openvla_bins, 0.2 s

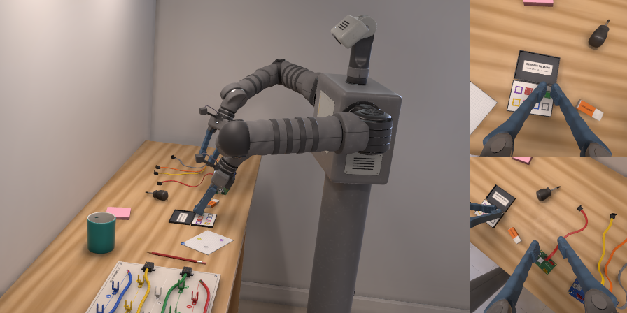R -105 12 2156, -40 91 2, -62 -29 73, 40. L -116 172 1965, -52 80 30, 9 -30 95, 9. Camera 798, 8 -95 -31

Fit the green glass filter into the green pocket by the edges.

128 128 128 128 128 128 83 128 128 128 128 128 128 27
